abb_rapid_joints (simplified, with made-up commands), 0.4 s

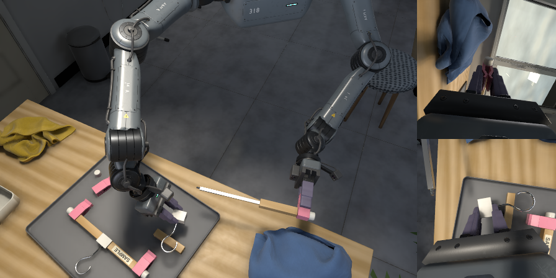R joints 91 50 -116 49 -51 41 -138, 629 -462 836, 24 44 -87, 87 -49 0, 27. L joints 60 6 -100 60 35 -22 -19, 708 -117 877, 88 -48 0, 1 3 100, 21. Torso joints 332. Camera 985 -420 1630, -59 11 -80, 23 97 -3
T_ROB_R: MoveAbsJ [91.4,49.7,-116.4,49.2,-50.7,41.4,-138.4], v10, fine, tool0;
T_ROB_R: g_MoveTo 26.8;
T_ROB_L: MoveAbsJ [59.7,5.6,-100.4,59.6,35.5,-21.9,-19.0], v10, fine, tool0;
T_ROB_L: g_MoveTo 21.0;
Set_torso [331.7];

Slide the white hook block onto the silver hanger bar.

T_ROB_R: MoveAbsJ [97.8,62.4,-112.2,71.2,-55.8,30.9,-134.8], v300, fine, tool0;
T_ROB_R: g_MoveTo 0.5;
T_ROB_L: MoveAbsJ [59.7,5.5,-100.3,59.5,35.6,-21.7,-18.9], v10, fine, tool0;
T_ROB_L: g_MoveTo 0.0;
